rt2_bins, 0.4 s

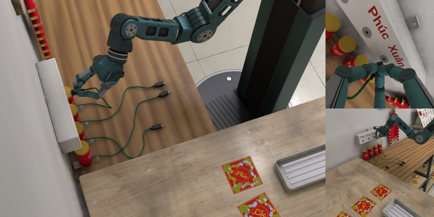R 699 -59 227, 80 -21 -56, 6 -91 42, 4, tips 0 -13 151, 3 2 149, -12 7 151. Base. Camera 886 696 1479, -26 -40 -88, -84 54 0

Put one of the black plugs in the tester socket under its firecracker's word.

0 137 126 126 128 128 128 236 128 128 128 128 128 128 128 128 128 128 128 128
